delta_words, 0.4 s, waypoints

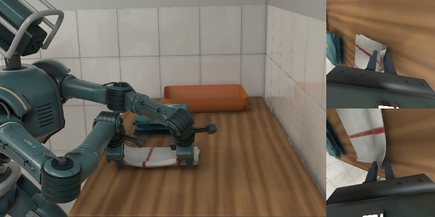R -153 534 1328, 5 78 63, -5 63 -78, 20. L 66 532 1314, 15 77 62, -6 63 -77, 20. Base. Camera 564, -1 27 96, 100 3 0

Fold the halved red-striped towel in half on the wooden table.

R left 4 up 34 near 35 tipnear 18 tipleft 2 L left 2 up 33 near 35 tipnear 18 tipleft 1 open 1 B500500500
